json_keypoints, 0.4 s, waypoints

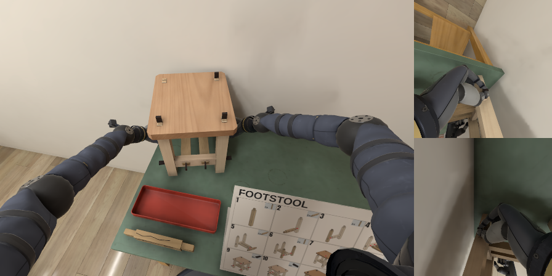R 718 -216 80, 81 57 -11, -8 -6 -99, 0, tips 15 39 124, 16 53 126, 6 45 63, -10 41 57, -22 41 52. L 752 59 78, 71 -71 -5, 4 -3 100, 0, tips 15 -39 124, 16 -53 125, 7 -45 63, -10 -41 57, -21 -41 52. Base. Head -11 51. Camera 125 -15 711, 62 -13 -77, -20 -98 0
{"right": {"points": [620.5, -284.7, 92.4, 719.0, -215.5, 89.7, 717.3, -216.7, 69.8], "thumb": [15.1, 38.5, 124.0], "index": [16.4, 53.2, 125.6], "middle": [6.3, 44.6, 62.9], "ring": [-10.3, 41.4, 56.6], "little": [-21.8, 41.3, 51.6]}, "left": {"points": [667.6, 143.8, 84.6, 752.6, 58.6, 88.4, 751.8, 59.2, 68.4], "thumb": [15.4, -38.5, 123.6], "index": [16.5, -52.9, 125.1], "middle": [6.5, -44.6, 63.2], "ring": [-10.0, -41.4, 57.0], "little": [-21.4, -41.1, 51.6]}, "base": [0.0, 0.0, 0.000], "head": [-0.200, 0.886]}

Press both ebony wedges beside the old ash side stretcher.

{"right": {"points": [620.8, -283.7, 92.2, 719.4, -214.4, 89.8, 717.6, -215.7, 69.4], "thumb": [20.0, 72.0, 107.2], "index": [23.6, 19.9, 106.4], "middle": [6.3, 44.3, 62.8], "ring": [-10.1, 43.0, 55.9], "little": [-21.4, 41.1, 51.6]}, "left": {"points": [667.5, 141.7, 83.3, 752.4, 56.4, 87.3, 751.6, 57.0, 67.3], "thumb": [19.4, -70.5, 107.6], "index": [23.5, -21.5, 106.9], "middle": [6.5, -44.8, 62.7], "ring": [-10.0, -42.4, 56.0], "little": [-21.0, -41.3, 51.4]}, "head": [-0.198, 0.886]}
